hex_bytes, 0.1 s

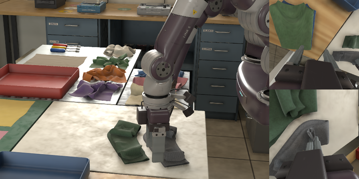R 105 625 1302, 4 93 37, 33 -36 87, 6. L 59 513 959, 0 100 0, -15 0 99, 70. Base. Camera 1456, 1 34 94, 100 -2 0

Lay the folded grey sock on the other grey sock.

7FA7F78058057FF807CE180080080080080080040C800800800
